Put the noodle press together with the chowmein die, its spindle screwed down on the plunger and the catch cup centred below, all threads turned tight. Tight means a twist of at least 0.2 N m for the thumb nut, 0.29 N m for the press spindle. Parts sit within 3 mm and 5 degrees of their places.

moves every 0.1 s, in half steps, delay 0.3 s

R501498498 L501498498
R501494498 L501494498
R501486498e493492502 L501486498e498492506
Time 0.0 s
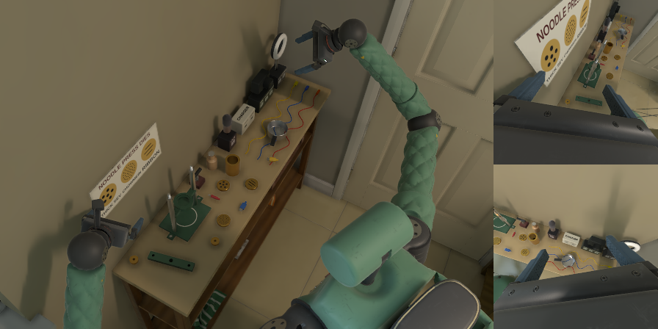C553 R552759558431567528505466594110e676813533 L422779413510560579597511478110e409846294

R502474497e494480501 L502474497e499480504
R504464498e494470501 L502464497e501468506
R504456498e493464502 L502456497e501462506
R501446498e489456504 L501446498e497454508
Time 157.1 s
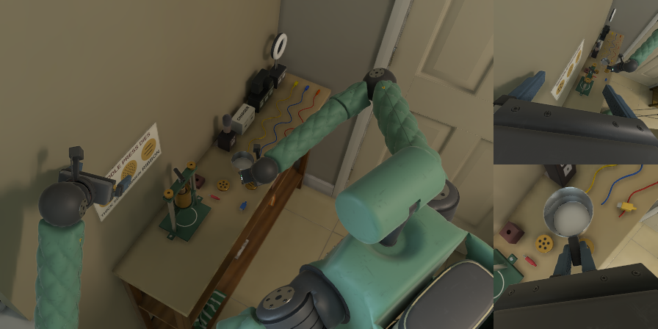C553 R514851500480584551593500537017e624774541 L422729413511560579597511478110e410795293

R452510395500462500500e417520484
R452510395499462502500e415514480
R455510402499464502500e419512478
R456510410500468500500e422512477
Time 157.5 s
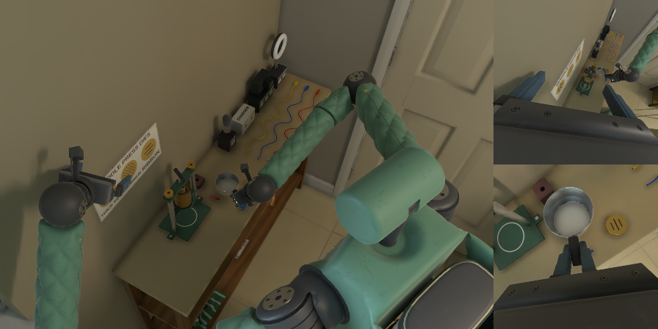C553 R502853475466584542577500564017e607776539 L422729413511560579597511478110e410795293

R453510433500474500500e433508479
R448510462499480502500e449504481
R444510497e465502486
R440510522499496502500e476500492
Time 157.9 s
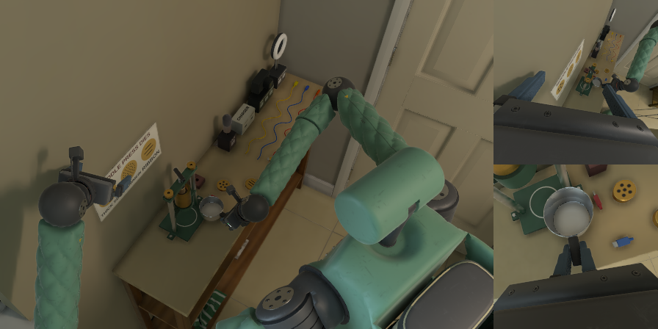C553 R493855456457584533560500580017e589779534 L422729413511560579597511478110e410795293

R444506533e482496494
R452504529
R466502521502500501500
R480502513
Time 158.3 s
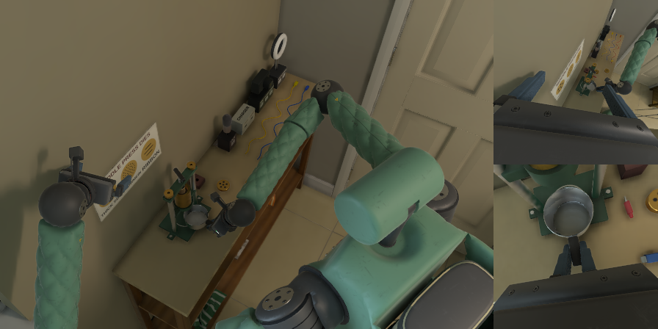C553 R479859452453584527550500587017e581779531 L422729413511560579597511478110e410795294

R491498505
hold
R502496501
hold
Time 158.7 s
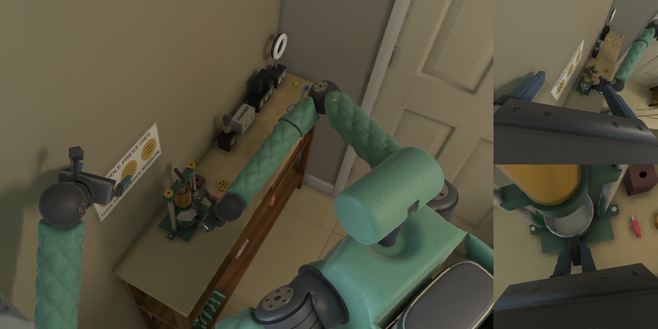C553 R470860456453584527549500587017e579779530 L422729413511560579597511478110e410795293

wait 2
R503502500
R503504500500500500500
R504504498
R504504498
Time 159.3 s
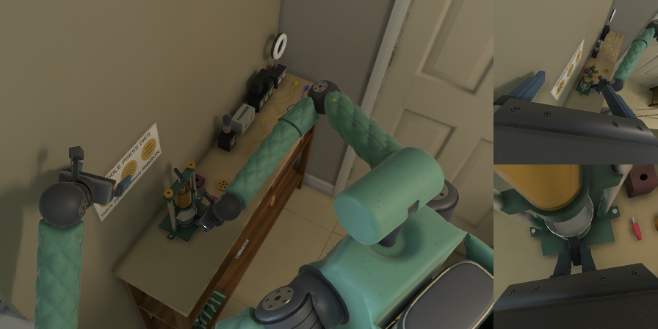C553 R470860457453584527549500587017e578779530 L422729413511560579597511478110e410795293

hold
hold
hold
R503498500498500499515
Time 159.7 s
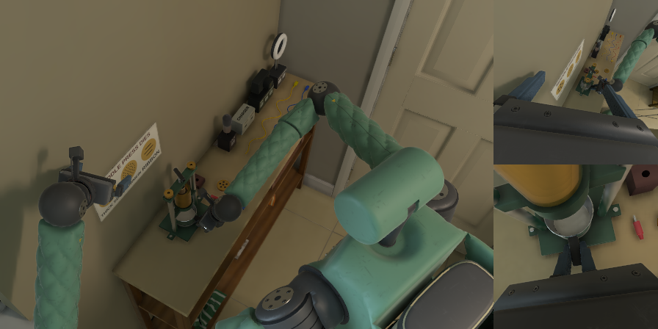C553 R470861457453584527550500587017e578780530 L422729413511560579597511478110e410795293

hold
hold
hold
hold
hold
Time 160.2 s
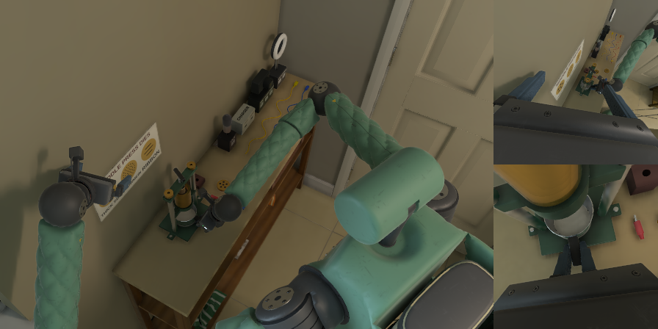C553 R470862457453584526550500587023e579780530 L422729413511560579597511478110e410795293

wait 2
R507488498
R515476494e499488502
R526458490e502472507
R535442491
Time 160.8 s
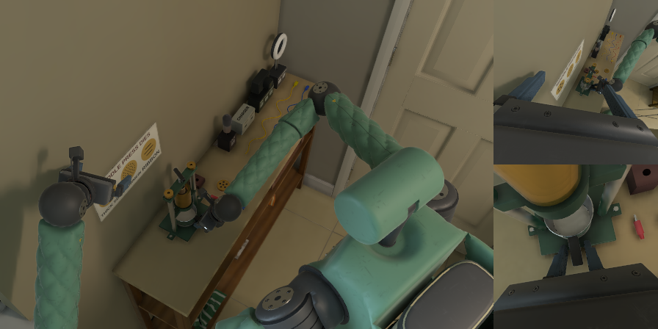C553 R470862457453584526550500587032e579780530 L422729413511560579597511478110e410795293

R543436510
R548434532
R552438550e570454527
R553440559e578446527
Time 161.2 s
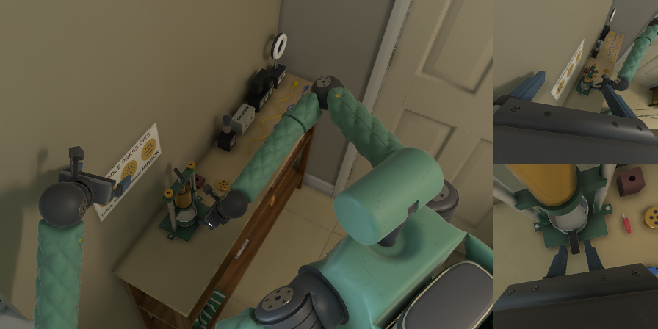C553 R475852455453584526549500587032e581775532 L422729413511560579597511478110e410795294

R554440564e586452523
R553442562500500500538e587454519
R549442558
R545450553
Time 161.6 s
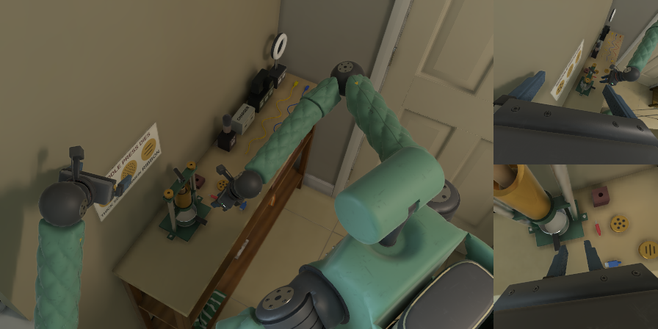C553 R486839466453584526549500587032e596764538 L422729413511560579597511478110e410795293

R537458541
R528468532e542476502
R518478522
R511486511
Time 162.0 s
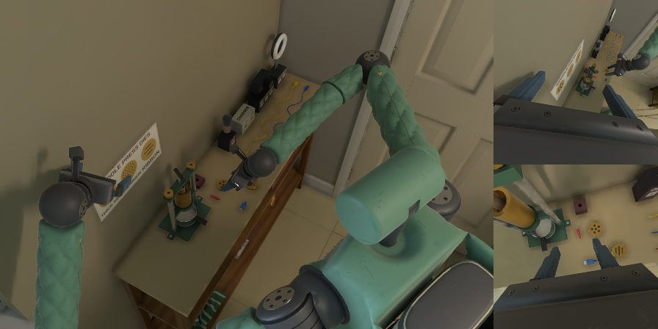C553 R496828478453584526549501587070e615755542 L422729413511560579597511478110e410795293

R509494505
R506496502
hold
hold
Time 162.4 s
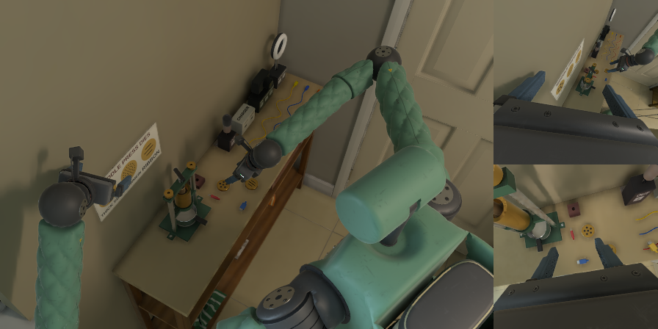C553 R499824482453584526549500587070e623751542 L422729413511560579597511478110e410795293

R503496500
hold
hold
hold
hold
